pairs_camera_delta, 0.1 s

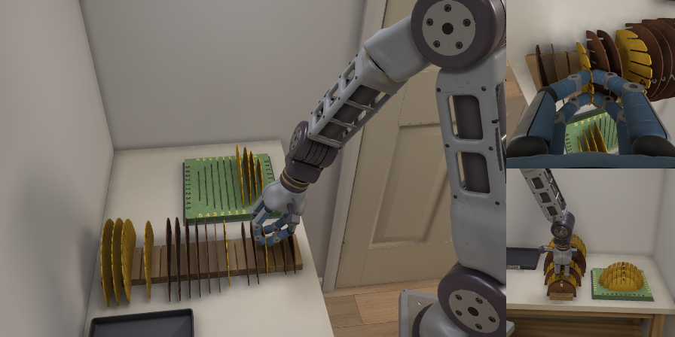R 26 144 1048, -36 75 55, -93 -21 -31, 0, tips 18 -7 146, 18 7 146, -18 7 146, -18 -7 146. Base. Camera 854, 0 -77 -64

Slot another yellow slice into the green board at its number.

position x=-1 y=-4 z=-3 rotation rx=+1.3 ry=+5.2 rz=-6.3 thumb thumb_x=+0 thumb_y=+11 thumb_z=-5 index index_x=+0 index_y=-16 index_z=-7 middle middle_x=+0 middle_y=-16 middle_z=-8 ring ring_x=+0 ring_y=+16 ring_z=-8 | base forward=+0 left=+0 turn_left=+0.0
